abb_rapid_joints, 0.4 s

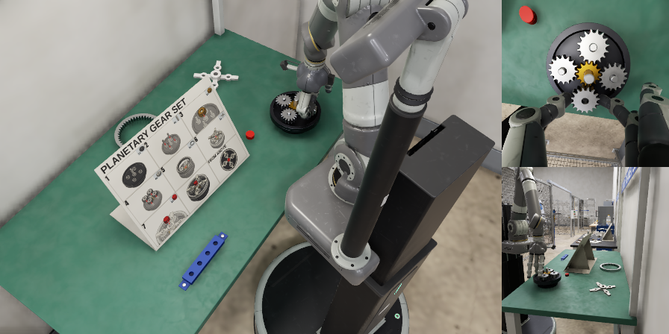R joints 9 16 -20 133 0 38 21, 397 -174 96, 0 0 -100, 40 -92 0, 46, tips 0 -36 175, 30 106 172, 0 33 178, -30 99 175. Torso joints 797. Base. Camera -269 623 1199, 45 -37 -82, -65 -76 -1
MoveAbsJ [8.8,15.8,-19.8,133.1,0.1,37.8,20.7], vmax, fine, tool0;
g_MoveTo 45.6;
Set_thumb [0.0,-36.1,175.3];
Set_index [30.3,105.7,171.8];
Set_middle [0.0,32.8,177.9];
Set_ring [-30.3,99.2,175.0];
Set_torso [796.5];
Set_base [0.0,0.0,0.0];

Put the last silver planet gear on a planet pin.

MoveAbsJ [9.6,17.9,-18.9,133.4,2.5,35.0,20.1], vmax, fine, tool0;
g_MoveTo 31.1;
Set_thumb [0.0,-25.0,172.8];
Set_index [30.3,109.2,169.1];
Set_middle [0.0,14.8,172.9];
Set_ring [-30.3,99.0,175.1];
